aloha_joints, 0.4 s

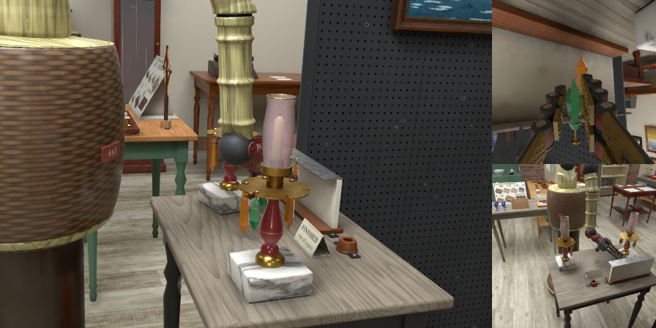R joints -41 50 68 57 -33 -60 2, 425 522 110, 26 86 -45, -96 28 -1, 19. Torso joints 474. Base. Camera 683 -864 524, -25 93 -26, 96 27 6
[-0.719, 0.874, 1.193, 0.989, -0.582, -1.040, 0.037, 0.14, 0.474, 0.000, 0.000, 0.000]

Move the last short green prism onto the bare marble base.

[-0.627, 0.728, 1.157, 1.123, -0.991, -1.038, 0.115, 0.11, 0.474, 0.000, 0.000, 0.000]
